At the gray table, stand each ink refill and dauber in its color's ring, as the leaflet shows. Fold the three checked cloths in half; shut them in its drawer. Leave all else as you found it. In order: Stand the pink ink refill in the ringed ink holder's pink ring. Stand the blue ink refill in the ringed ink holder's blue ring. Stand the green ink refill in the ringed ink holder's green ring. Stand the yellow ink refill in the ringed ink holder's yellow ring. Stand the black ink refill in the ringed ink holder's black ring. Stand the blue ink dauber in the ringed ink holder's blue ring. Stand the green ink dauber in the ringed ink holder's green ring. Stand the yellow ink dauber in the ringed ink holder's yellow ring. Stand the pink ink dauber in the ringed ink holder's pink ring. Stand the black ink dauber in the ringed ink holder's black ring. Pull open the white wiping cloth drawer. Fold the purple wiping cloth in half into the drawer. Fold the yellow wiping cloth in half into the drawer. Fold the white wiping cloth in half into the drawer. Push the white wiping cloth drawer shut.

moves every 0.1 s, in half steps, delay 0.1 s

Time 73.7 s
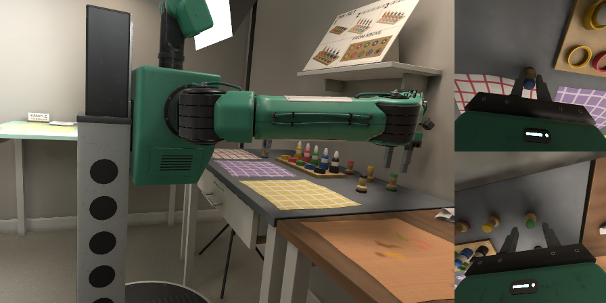C510 R641543480500600500533500406052e586502406 L549553585500600500533500406025e463501620

L497498499500500500497
hold
L497498499500500500497
L499498498
hold
hold
L497498499500500500497
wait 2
L503484497
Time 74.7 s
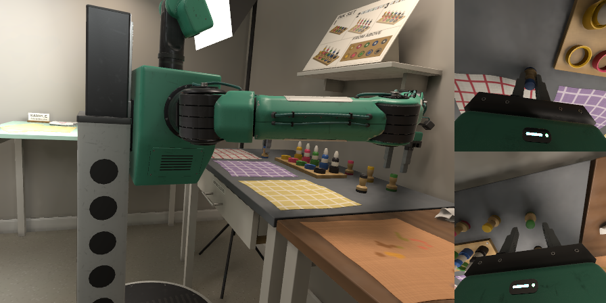C510 R641543480500600500533500406052e586502406 L548553585499600499533500406021e463502620

L505466492
L513450482
L521446471
L532460454502500499500
L541480438
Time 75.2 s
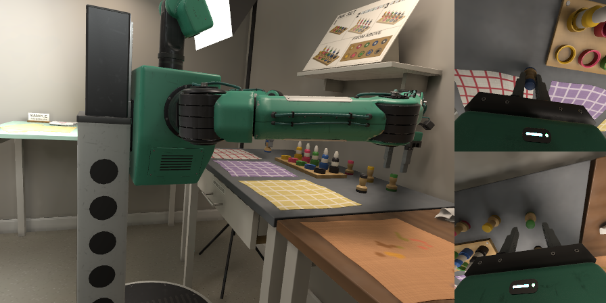C510 R641543480500600500533500406052e586502406 L551544582499600499533500406021e467498618

L546492429
L546496429e570490465
L544498430
L542496431
L544498430
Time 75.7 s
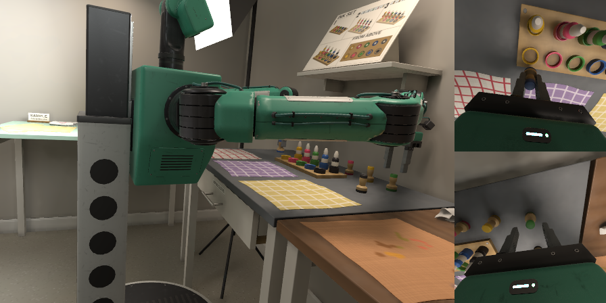C510 R641543480500600500533500406052e586502406 L563541564499600500533500406021e484495610

L544498430
L541498429e560494454
L541500429
L541500429501500497500
L540502429
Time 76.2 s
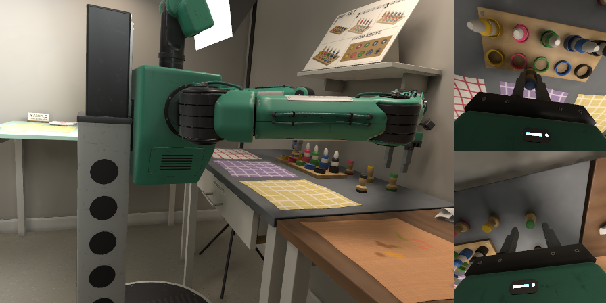C510 R641543480500600500533500406052e586501406 L576541545499600500533500406021e501494598

L535500435
L529500446
L519500461e528496466
L513500474
L506498487
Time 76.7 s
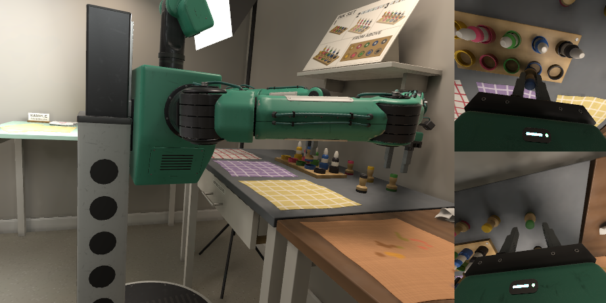C510 R641543480500600500533500406052e586501406 L585542529500600501533501406021e512494586

hold
hold
hold
hold
L496498501
hold
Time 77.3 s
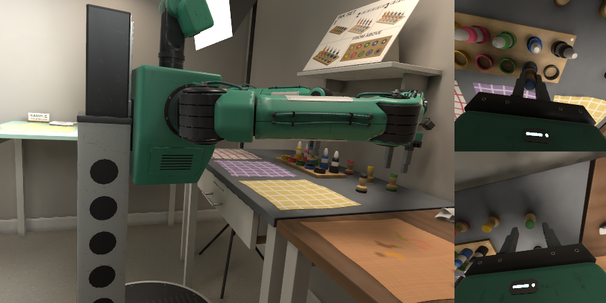C510 R641543480500600500533500406052e586501406 L586542528500600500533500406021e513494584

hold
hold
L498500501
L499502503
L497506503
L496508501
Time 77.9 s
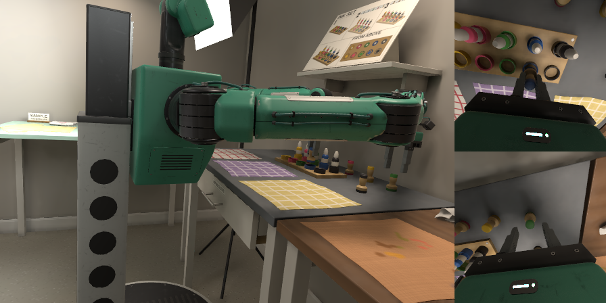C510 R641543480500600500533500406052e586501406 L586543528500600500533500406021e513494585

L498510501
L498510501
L498510501
L496510501
L496510501
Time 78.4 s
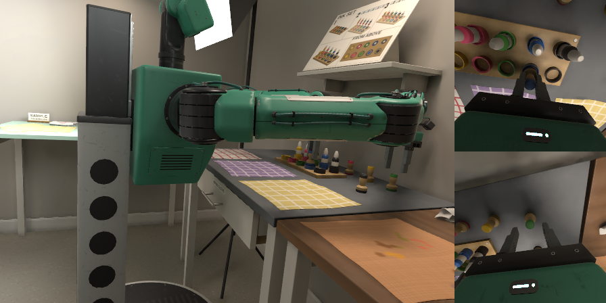C510 R641543480500600500533500406052e586501406 L586546528500600500533500406021e513495585

L498510501
L497508499
L497508499
L498510501
L498510501
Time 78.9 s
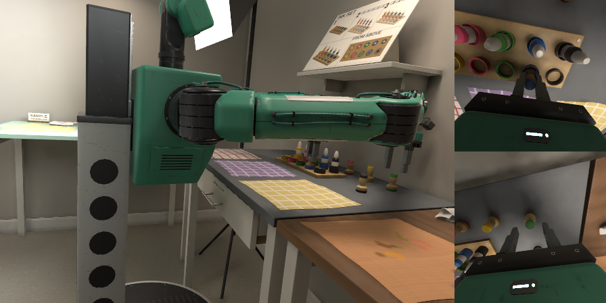C510 R641543480500600500533500406052e586501406 L586549528500600501533500406021e513497585

L498506501
L498498501
hold
hold
hold
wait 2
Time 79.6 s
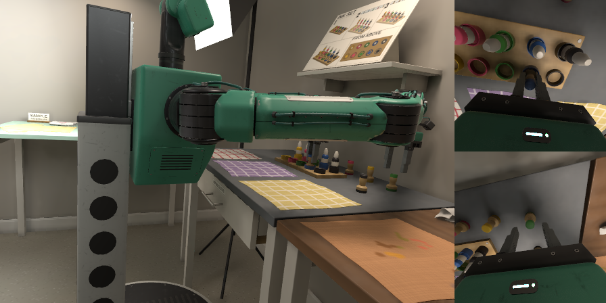C510 R641543480500600500533500406052e586501406 L586549528500600500533500406021e513498585

L496498500500500500519
hold
L498498501
hold
hold
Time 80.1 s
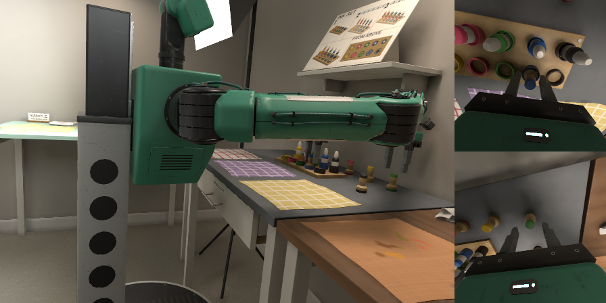C510 R641543480500600500533500406052e586501406 L586549528500600501533500406040e513498585

hold
L493480498
L489460498
L478442504
L467436515500500500503
L452452537
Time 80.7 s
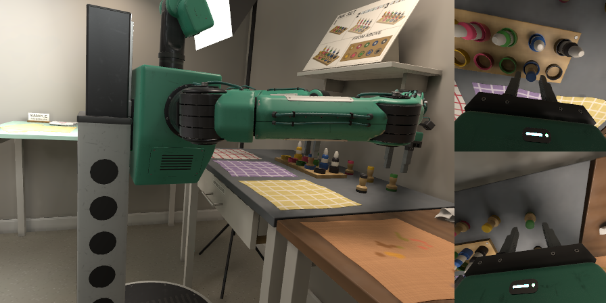C510 R641543480500600500533500406052e586501406 L583542528500600501533500406040e512495586

L439476559e445490557
L433490570e436498563
L431494573498500501504e430504563
L433496572
L433494572
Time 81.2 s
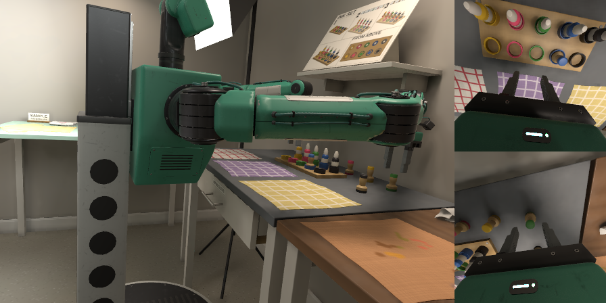C510 R641543480500600500533500406052e586501406 L570536541501600500533500406047e497492601

L433494570
L433494570500500500504
L434496570e421504541
L434494570
L434494570501500502500
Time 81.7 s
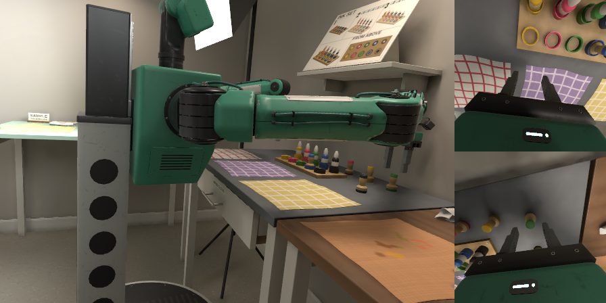C510 R641543480500600500533500406052e586501406 L551535563501600500533499406051e475494615

L433494572501500502504
L435494572
L434494570
L434494570
L436494569500500500504e416504510
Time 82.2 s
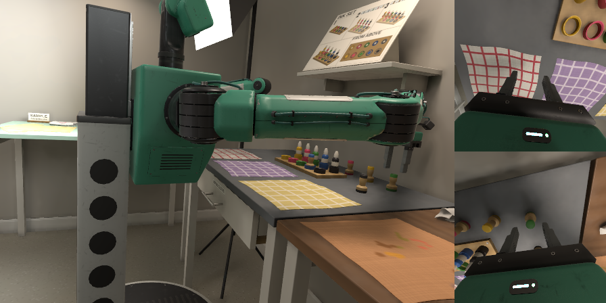C510 R641543481500600500533500406052e586501406 L535534580501600500533499406055e452497622

L441496563e425502505
L449496551e441510503
L463496538
L475496524
L487498511
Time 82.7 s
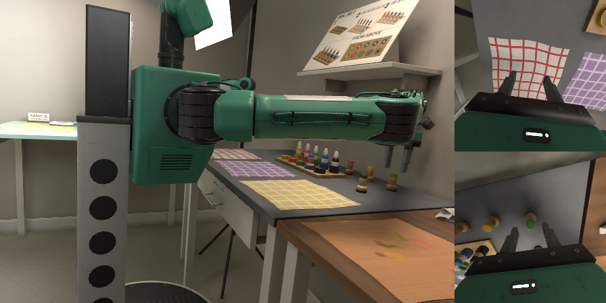C510 R641542481500600500533500406052e586501406 L519533598501600499533499406059e433499624

hold
hold
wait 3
L500498496
hold
hold
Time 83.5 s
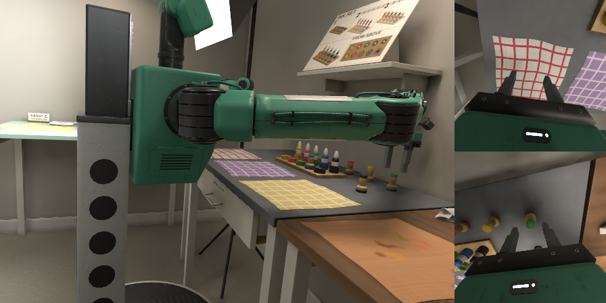C510 R641543481500600500533500406052e586501406 L518533599501600500533500406059e431499624

hold
R499504498500500500497
R499510498500500500494
R499518498
R499522496500500500495
R499524496
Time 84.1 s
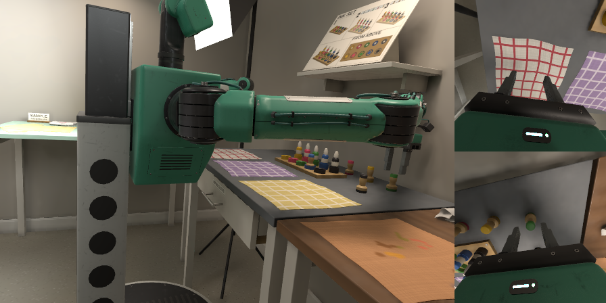C510 R641544481500600500533500406046e586503406 L518533599501600500533500406059e431499624

R499526496502500499496 L499496498
R499524498
R499520498
R499514498
R499510498
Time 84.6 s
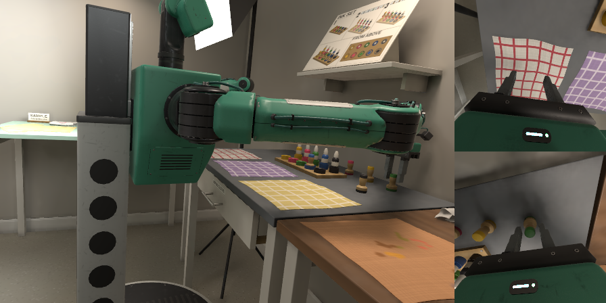C510 R641552480500600500533500406037e586506405 L518533599501600500533500406059e431499624

hold
hold
hold
R499498496500500500497
hold
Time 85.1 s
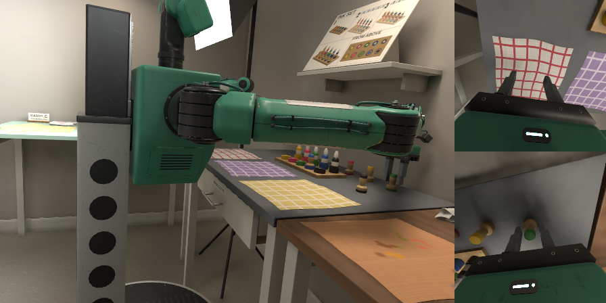C510 R641553480500600500533500406037e587507405 L518533599501600500533500406059e431499624

R499498498500500500497
hold
R497498499500500500497
hold
R499498498500500500497
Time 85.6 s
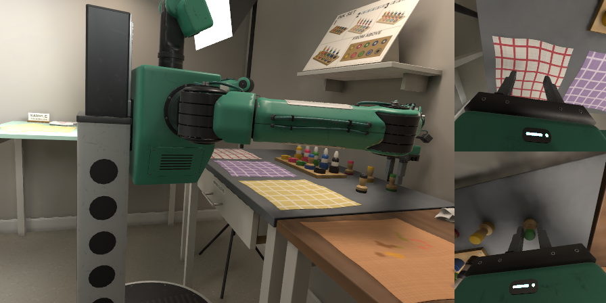C510 R641553480500600500533500406028e587507405 L518533599501600500533500406059e431499624

hold
R499498498500500500497
hold
R497500499500500500497
hold
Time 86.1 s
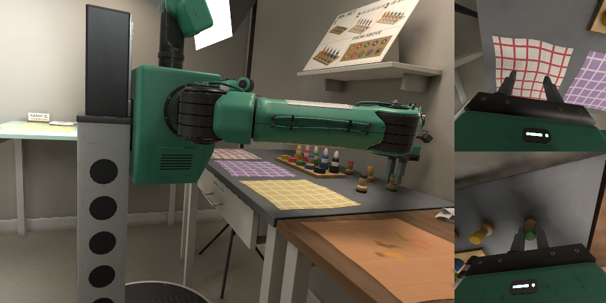C510 R641553480500600500533500406021e587507406 L518533599501600500533500406059e431499624

R497500499500500500497
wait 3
R496484500
R488466502
R475450507
R460448513e497474497
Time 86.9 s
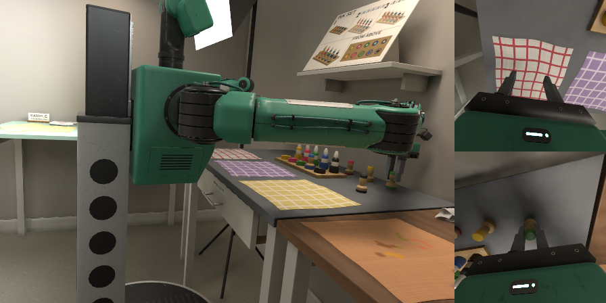C510 R640550481500600500533500406021e587506406 L518533599500600500533500406059e431499624

R441460520 Le506500500
R428480523500498500500
R421490528
R418496527
R419494529
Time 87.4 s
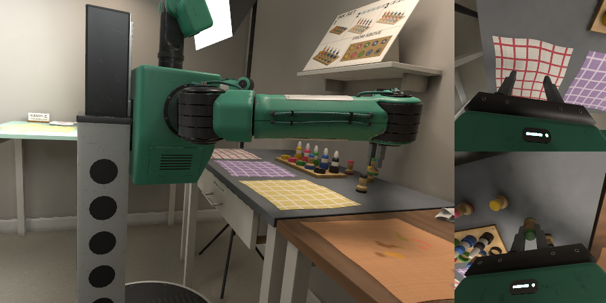C510 R624542487500600500533500406021e586501403 L518533599501600500533500406059e431499624

R419496529
R419496529
R419496529
R419494529
R419494529
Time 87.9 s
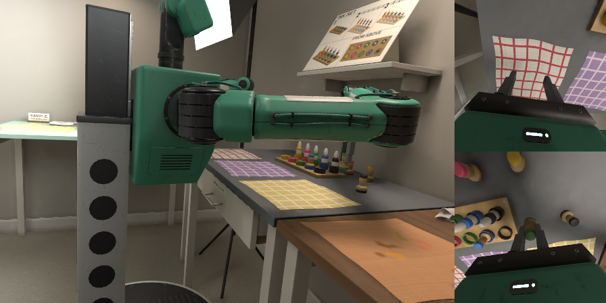C510 R603541495500600500533500406021e586502405 L518533599501600500533500406059e431499624

R420494532
R424496537
R433498549
R441498559e496490562
R451498568
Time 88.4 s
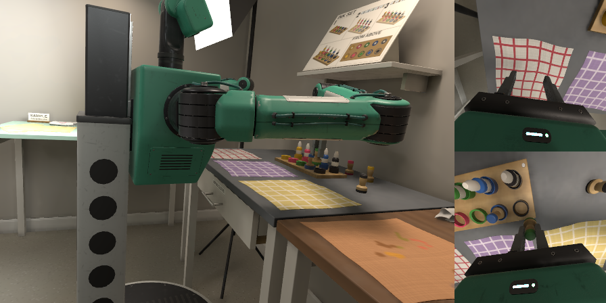C510 R583540506500600500533500406021e586502415 L518533599501600500533500406059e431499624

R459500571
R464500574
R466500575
R482502575
R501504570
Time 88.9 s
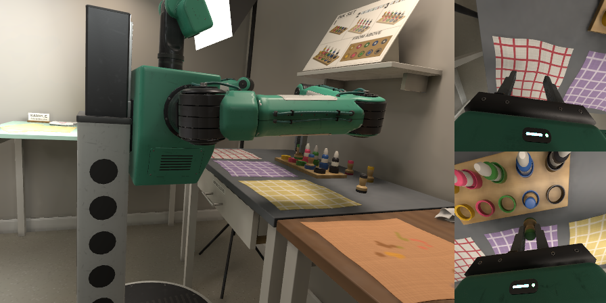C510 R572541526500600500533500406021e583500435 L518533599501600500533500406059e432500624

R526504552
R544502532
R544502515e494498517
R531502508e496498512
Re498498505
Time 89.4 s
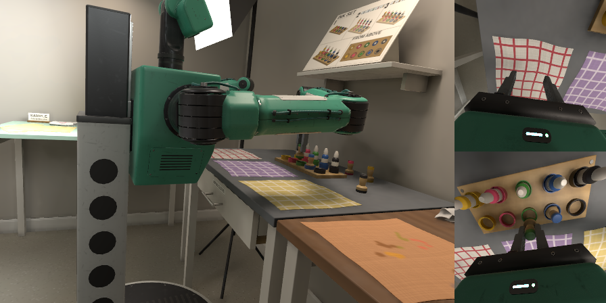C510 R578542539500600500533500406021e580500447 L518533599501600500533500406059e432499624

hold
hold
R501496497
hold
R499502498
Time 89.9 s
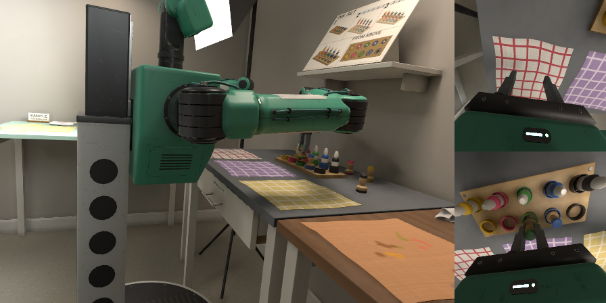C510 R581542540500600500534500406021e579500448 L518533599501600500533500406059e432499624

R497506499
R497508499
R499508498
R499510498
R499510496
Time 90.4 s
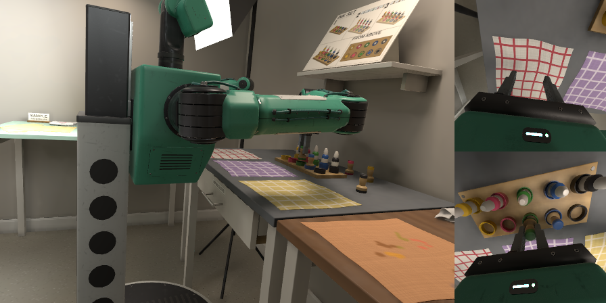C510 R581544540500600500534500406021e579501448 L518533599501600500533500406059e432499624

R499510496
R499508498
R499508498
R499508498
R499510496
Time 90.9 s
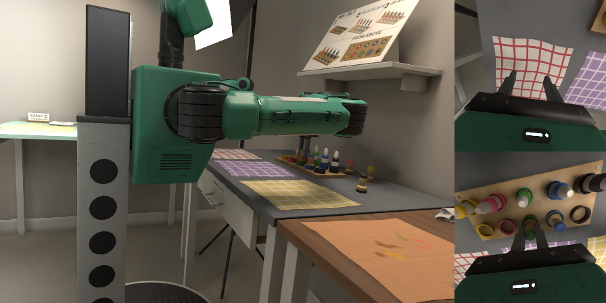C510 R581547540500600500534500406021e580503448 L518533599501600500533500406059e432499624

R499510496
R499510498
R499508498
R499498498
hold
